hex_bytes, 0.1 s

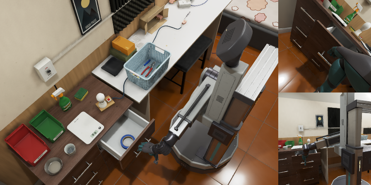R -22 1662 628, 0 100 -1, -88 1 47, 93, tips 15 -26 115, 21 118 110, 4 120 113, -12 121 109, -29 115 88. Camera 2332, -4 82 57, 100 5 0

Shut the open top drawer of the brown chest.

8008008007F9807800000800800800800800800800800800800800800800800800
